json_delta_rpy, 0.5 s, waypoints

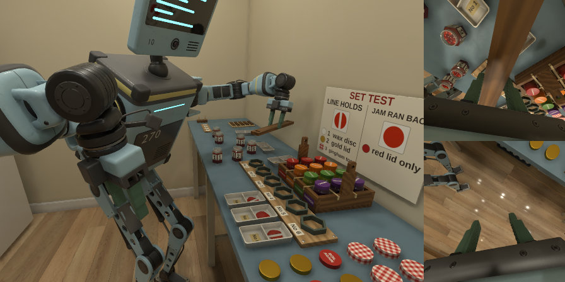R 406 -407 225, 2 19 -98, 99 -10 0, 55. L 455 418 188, -9 -25 -97, 95 -30 -1, 39. Base. Camera 706 -630 460, -47 82 -32, 87 49 -1

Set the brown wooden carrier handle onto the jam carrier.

{"right": {"position": {"x": 0.0, "y": 0.0, "z": 0.1}}, "left": {"position": {"x": 139.4, "y": -111.1, "z": 31.4}, "rotation": {"roll": 0.4, "pitch": -0.4, "yaw": 34.2}, "grip": 0.00}, "base": {"forward": -0.1, "left": 0.1, "turn_left": 0.0}}
